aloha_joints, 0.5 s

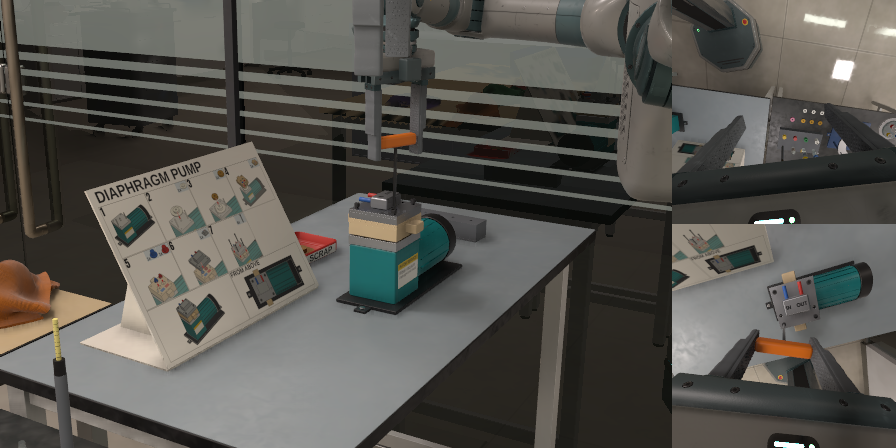R joints 87 45 -79 125 -87 98 121, 487 -194 289, 0 0 -100, -65 -76 0, 79. L joints 8 123 14 115 129 -94 28, 377 461 532, 0 0 -100, 0 100 0, 128. Torso joints 791. Base. Camera 198 1347 640, 24 -93 -30, -97 -25 0
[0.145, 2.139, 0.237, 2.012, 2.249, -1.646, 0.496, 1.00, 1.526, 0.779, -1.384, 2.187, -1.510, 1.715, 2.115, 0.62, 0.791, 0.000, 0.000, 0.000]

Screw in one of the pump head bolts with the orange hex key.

[0.145, 2.143, 0.240, 2.006, 2.253, -1.650, 0.493, 1.00, 1.513, 0.782, -1.359, 2.189, -1.508, 1.728, 0.847, 0.54, 0.789, 0.000, 0.000, 0.000]
